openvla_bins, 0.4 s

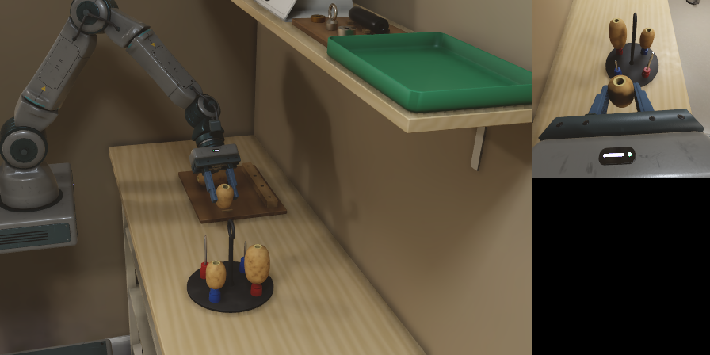R -99 42 1601, 26 91 -33, -92 13 -37, 41. Camera 875, 4 -90 -43

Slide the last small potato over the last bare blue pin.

156 155 84 93 173 140 80
